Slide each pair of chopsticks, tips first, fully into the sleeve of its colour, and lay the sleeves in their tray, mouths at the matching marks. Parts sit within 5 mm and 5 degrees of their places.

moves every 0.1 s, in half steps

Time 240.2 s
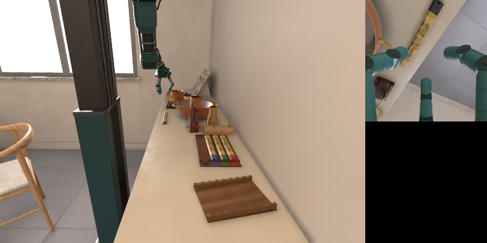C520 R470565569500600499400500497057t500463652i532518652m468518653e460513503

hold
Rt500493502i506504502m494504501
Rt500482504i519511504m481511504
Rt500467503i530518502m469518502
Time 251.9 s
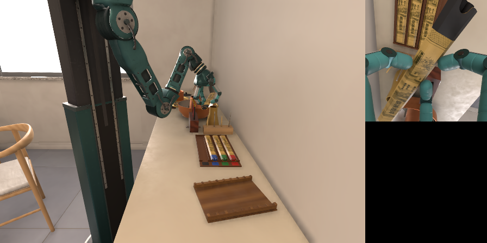C520 R530562478513599502405512530037t500471637i522513635m477513635e475558454

R495498507
hold
hold
hold
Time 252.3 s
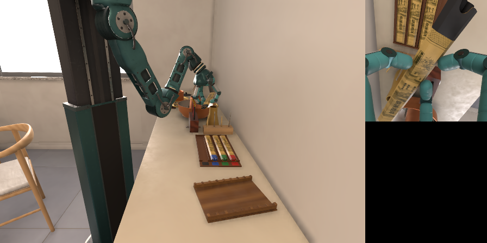C520 R529561479514599502405512530037t500471637i522513635m477513635e475558454

hold
hold
hold
R499504498
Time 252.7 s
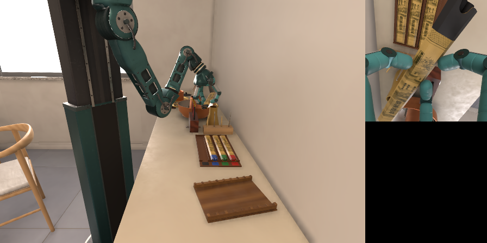C520 R529561479513599502405512530037t500471637i522513635m477513635e475558454

R495522485500494503500
R493548467500486506500
R488576449499480508500
R486596438498478510500
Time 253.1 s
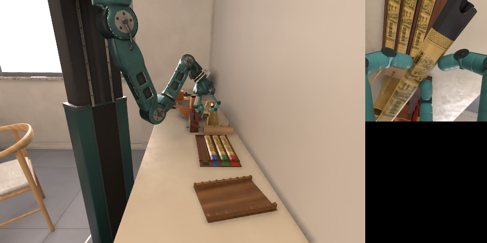C520 R527573471508600503402508519037t500471637i522513635m477513635e470562445

R485608439497476508500
R486612444497478508500
R487610451497480508500
R490602458498484507500
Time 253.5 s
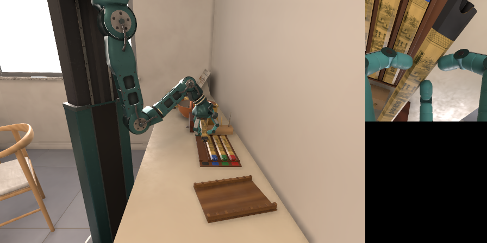C520 R524596460501600501400501504037t500471637i522513635m477513635e456567431

R494582471498488504500
R496558483
R498530494
R499510498
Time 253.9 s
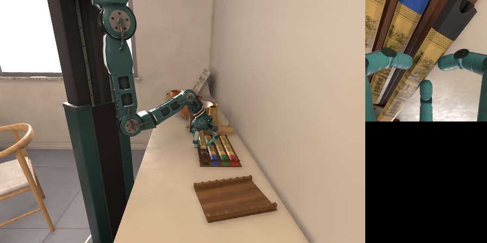C520 R524607457500600500400500500037t500471637i522513635m477513635e450567427

hold
hold
R502510499497498500500
R502520499
R502522499
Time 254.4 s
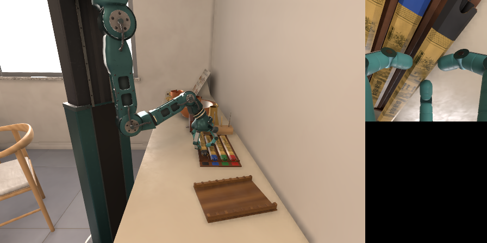C520 R524609457500600499400500499037t500471637i522513635m477513635e449567427

R502518499
R500516500
R500514500
R500508500
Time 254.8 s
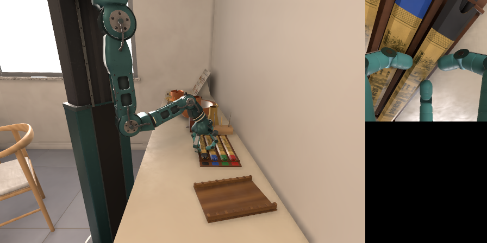C520 R524613456500600499400500499037t500471637i522513635m477513635e449567427

hold
hold
R500500500
R498498501t500501499i501500500m499500500
R497494500t500499500i503502501m497502501
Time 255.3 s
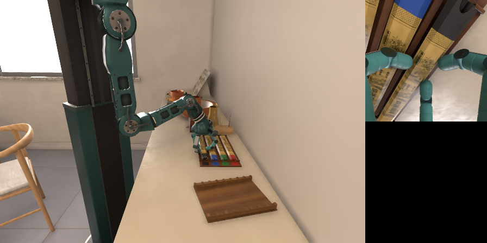C520 R524613457500600499400500499038t500471637i523513635m477513635e449567427

R497492500t500498500i504502502m496502502
R499488498i504502502m496502502
R500486500i502501501m498501501
R500484500
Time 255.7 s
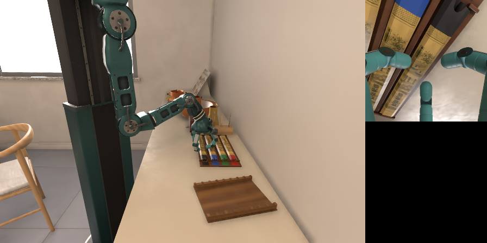C520 R523610456500600499400500499045t500469637i526515637m473515637e449567427

R500480500
R500478500
R501480502
R500484500
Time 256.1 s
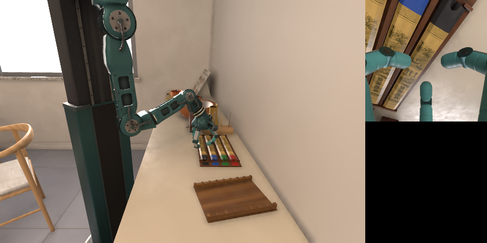C520 R523606457500600499400500499045t500469637i526515637m473515637e450567427

R500490500
R500496500
hold
hold
R500508518t500501500i497498500m503498500
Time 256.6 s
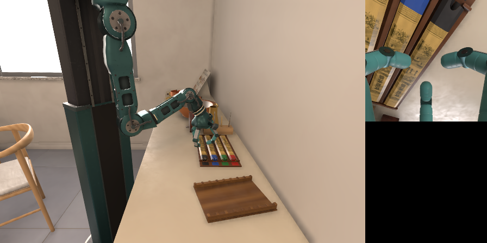C520 R523605457500600499400500499045t500469637i526515637m473515637e450567428

R498516538t500503500i496498500m504497500
R499520548t500505500
R501520544501502502500t500503499i497498498m502499498
R501522528t500505497i494496496m506497496
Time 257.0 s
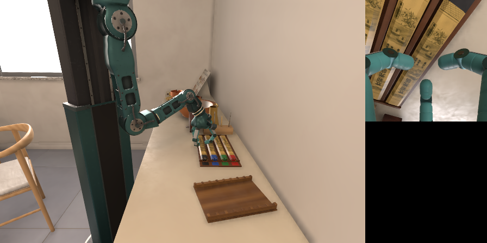C520 R523609465500600499400500500036t500473636i523513637m477513636e453567430

R500522513t500499500i499499500m501499500
R503516503t500501499i497498499m504498499
R503510500502500499500t500499502i503502502m498501502
R506504500t500500501
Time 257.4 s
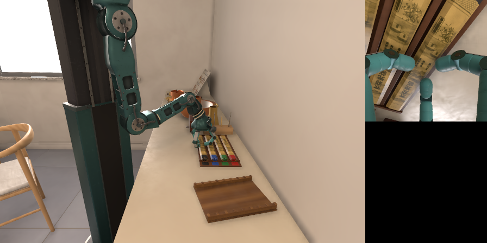C520 R524612467500600500400500500031t500474635i520511635m480511635e453567430

R507500499
R506492500m498501501
R500482500
R494468500
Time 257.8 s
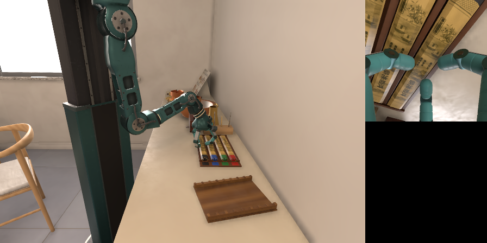C520 R525611467500600500400500500035t500474636i522513637m478513636e454567430

R492460499
R493472501
hold
R500500500
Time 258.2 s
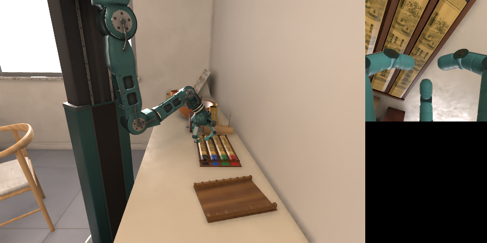C520 R523605467500600500400500500035t500474636i522513637m478513636e454567431

hold
R500498500t500498500i502501500m498501500
R499486498t500493501i507504502m493504502
R496472498t500490507i511507510m488507510
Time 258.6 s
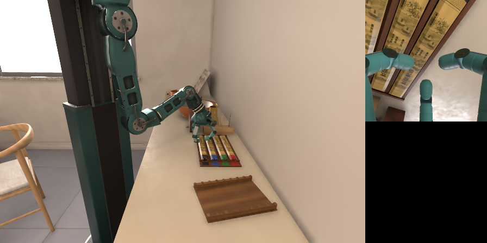C520 R523604467500600500400500500040t500471637i525514637m475514637e454567431

R490462495t500484515i514508515m488507514
R485456492t500482514i514508512m489507511
R480450489t500483508i514508506m486508507
R475446487m489506503
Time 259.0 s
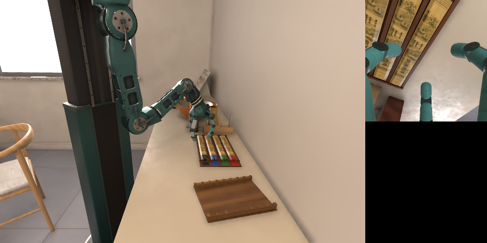C520 R521595465500600500400500500081t500450653i543525652m459524651e454567431

R474444485
R474446485t500498499
R477450488
R481456490
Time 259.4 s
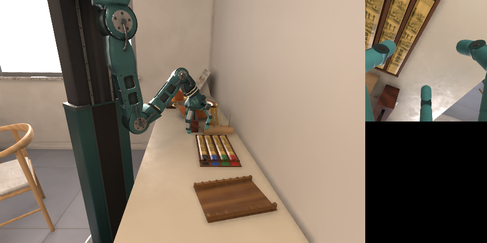C520 R515584462500600500400500500093t500445653i548528653m452527653e455567432

R485464492
R488472492
R492484497
R496494498
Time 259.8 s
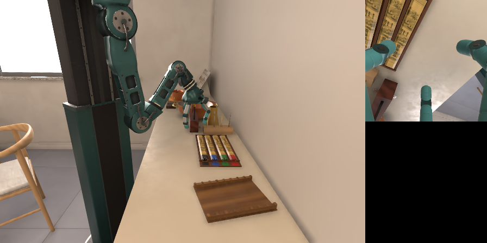C520 R512578461500600500400500500093t500445652i548528653m452527653e457566433

hold
hold
hold
hold
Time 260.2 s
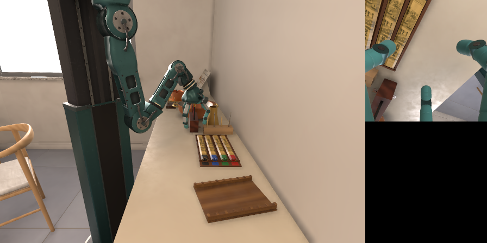C520 R512578461500600500400500500093t500445652i548528653m452527653e457566433

hold
hold
hold
hold
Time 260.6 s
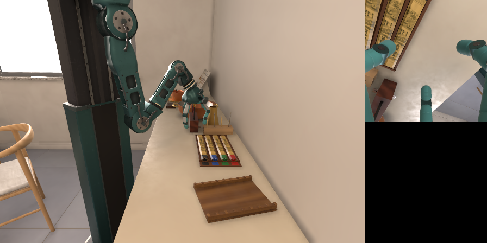C520 R512578461500600500400500500093t500445652i548528653m452527653e457566433

done
